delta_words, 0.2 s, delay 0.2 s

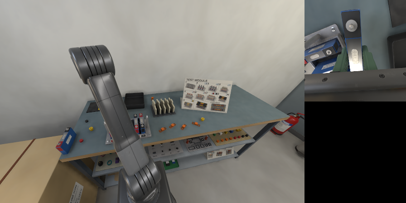R -324 493 612, 0 100 0, 9 0 100, 26. Base. Head -11 38. Camera 684, 0 62 79, 100 0 0

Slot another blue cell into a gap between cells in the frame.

R right 34 up 28 near 27 ccw 35 close 14 B500500500
